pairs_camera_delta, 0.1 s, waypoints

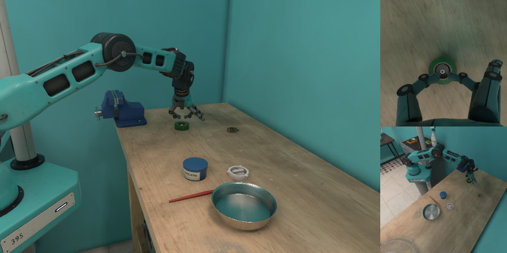R -32 -35 1128, -1 76 64, 100 -1 2, 13, tips 0 -14 108, 19 82 112, 0 13 110, -19 86 109. Camera 432, 3 -93 -37

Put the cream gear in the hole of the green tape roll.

position x=+1 y=-14 z=-5 grip=-1 thumb thumb_x=+0 thumb_y=+0 thumb_z=+0 index index_x=+0 index_y=+3 index_z=-3 middle middle_x=+0 middle_y=+0 middle_z=+0 ring ring_x=+0 ring_y=+1 ring_z=+0
